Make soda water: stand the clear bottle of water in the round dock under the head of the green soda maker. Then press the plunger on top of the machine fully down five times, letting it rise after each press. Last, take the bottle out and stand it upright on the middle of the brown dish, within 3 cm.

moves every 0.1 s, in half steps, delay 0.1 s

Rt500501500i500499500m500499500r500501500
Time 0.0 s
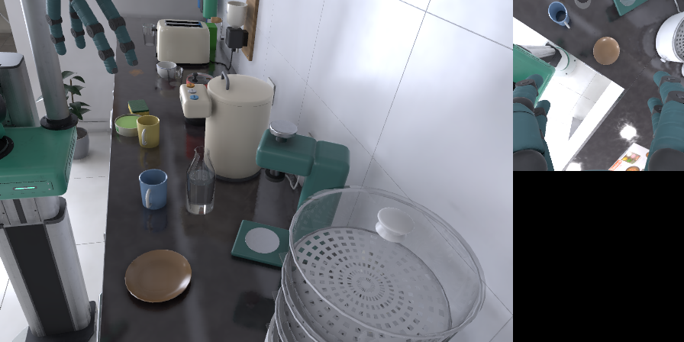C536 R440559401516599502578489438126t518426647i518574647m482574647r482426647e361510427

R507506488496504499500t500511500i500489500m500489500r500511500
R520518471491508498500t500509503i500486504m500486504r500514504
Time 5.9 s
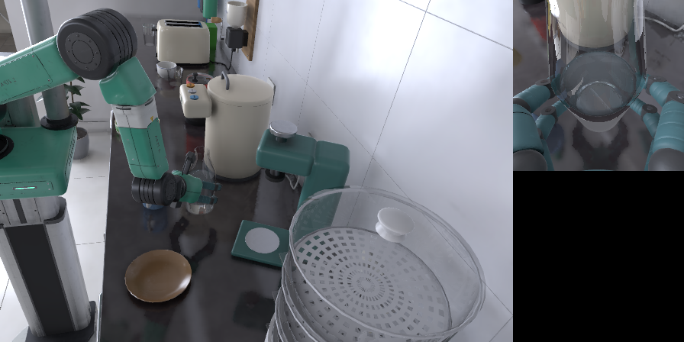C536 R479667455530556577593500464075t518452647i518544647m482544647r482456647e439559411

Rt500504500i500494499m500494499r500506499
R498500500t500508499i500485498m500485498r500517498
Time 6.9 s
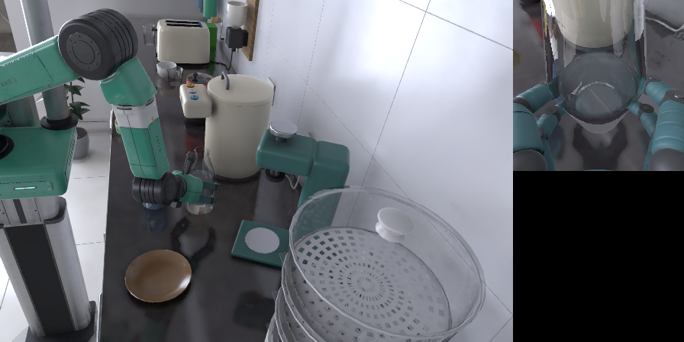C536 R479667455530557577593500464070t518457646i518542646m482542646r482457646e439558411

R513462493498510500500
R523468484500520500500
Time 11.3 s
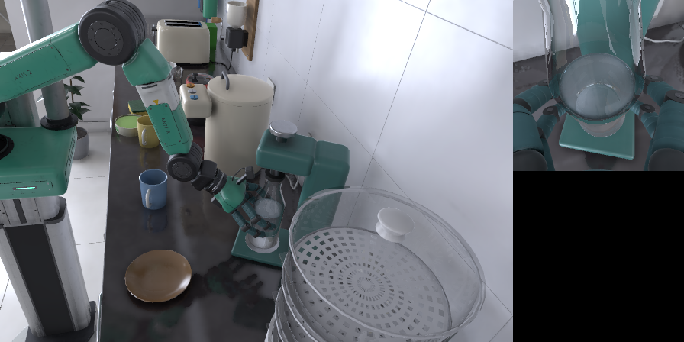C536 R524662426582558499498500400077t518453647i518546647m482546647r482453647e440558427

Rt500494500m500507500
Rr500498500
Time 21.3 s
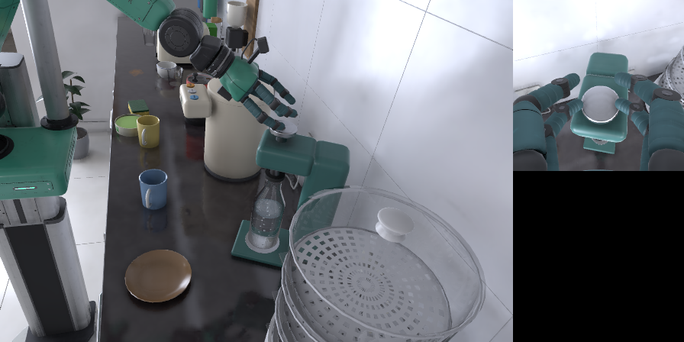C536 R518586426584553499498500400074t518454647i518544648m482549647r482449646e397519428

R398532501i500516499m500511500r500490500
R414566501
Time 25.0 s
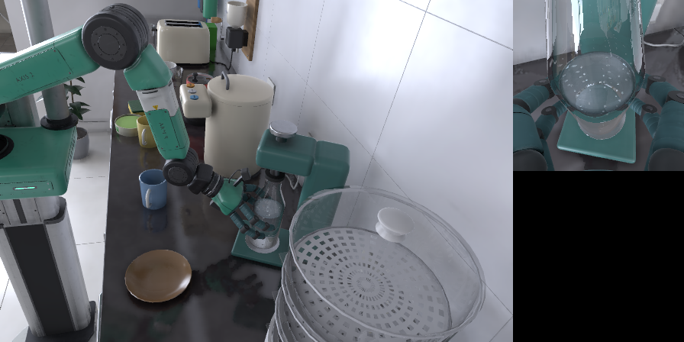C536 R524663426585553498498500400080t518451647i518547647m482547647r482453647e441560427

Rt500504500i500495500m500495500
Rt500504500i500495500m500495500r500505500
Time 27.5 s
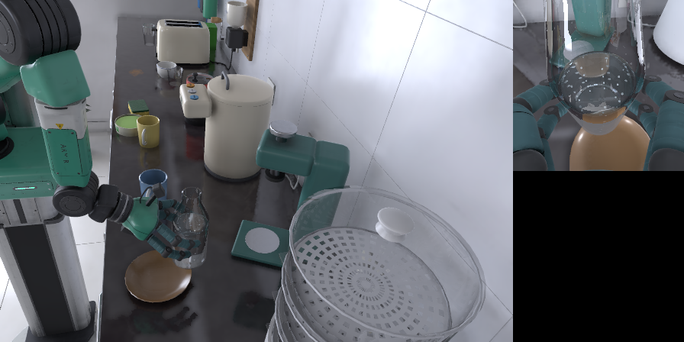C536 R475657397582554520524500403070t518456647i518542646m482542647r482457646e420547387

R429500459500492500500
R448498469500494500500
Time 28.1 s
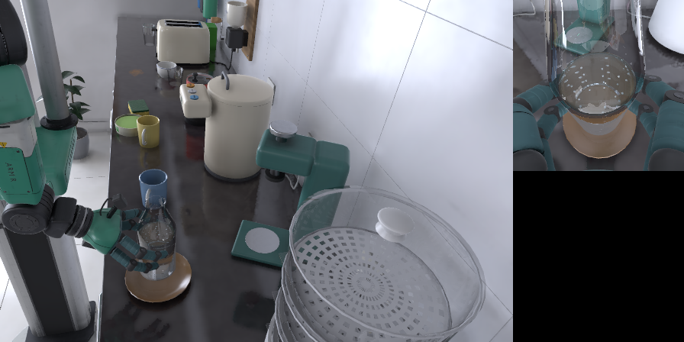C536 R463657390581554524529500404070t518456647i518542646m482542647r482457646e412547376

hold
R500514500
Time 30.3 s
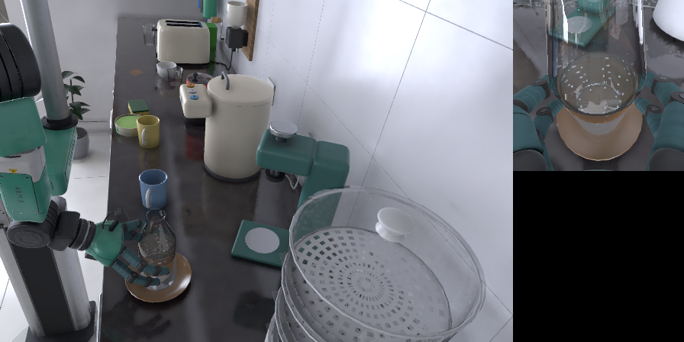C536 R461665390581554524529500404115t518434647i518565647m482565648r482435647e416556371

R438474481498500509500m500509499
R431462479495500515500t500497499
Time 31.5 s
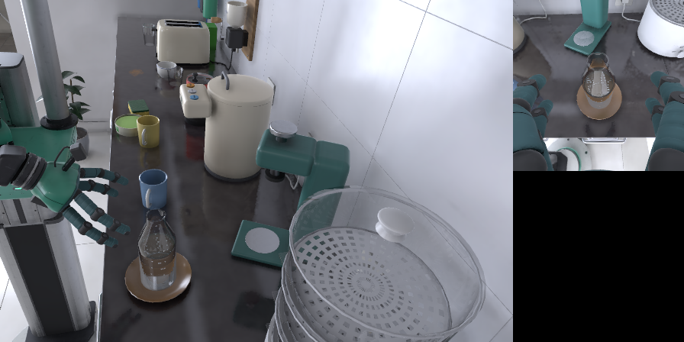C536 R447626386577560523529500404125t518430647i518570647m482570647r482430647e381519396

R501478498
hold
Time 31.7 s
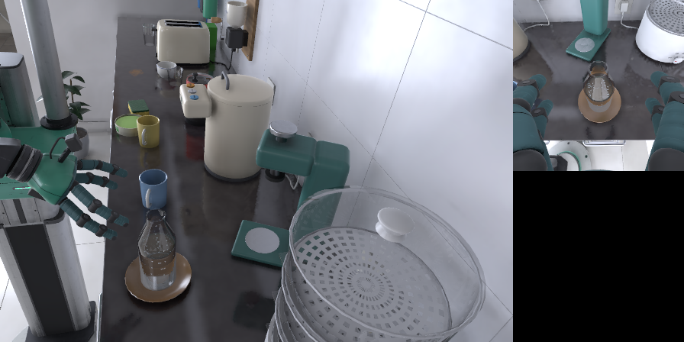C536 R447623385577559523529500404125t518430647i518570647m482570647r482430647e379518397

hold
hold
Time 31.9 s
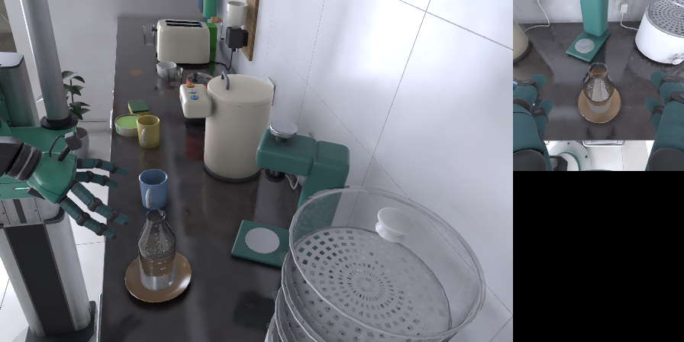C536 R447623385577559523529500404125t518430647i518570647m482570647r482430647e379518397

hold
hold
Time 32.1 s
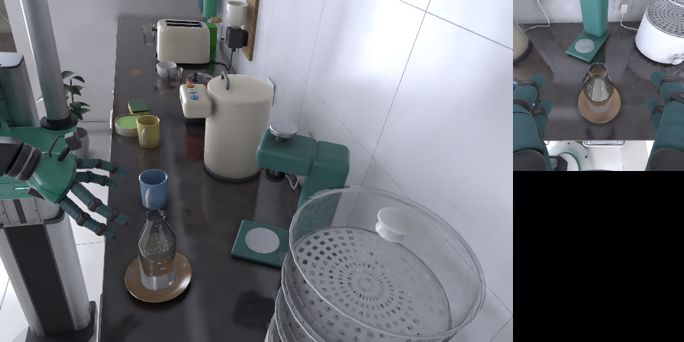C536 R447623385577559523529500404125t518430647i518570647m482570647r482430647e379518397

hold
hold
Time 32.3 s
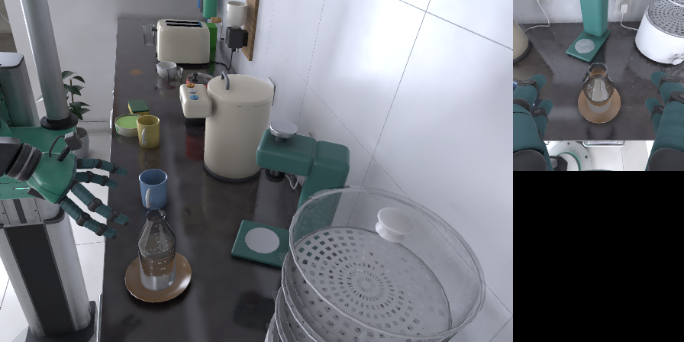C536 R447623385577559523529500404125t518430647i518570647m482570647r482430647e379518397

hold
hold
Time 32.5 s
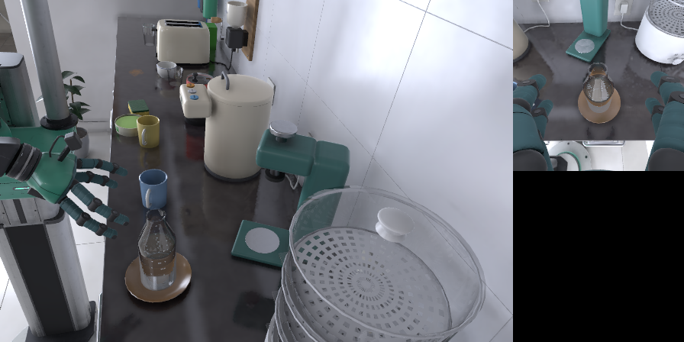C536 R447623385577559523529500404125t518430647i518570647m482570647r482430647e379518397

done
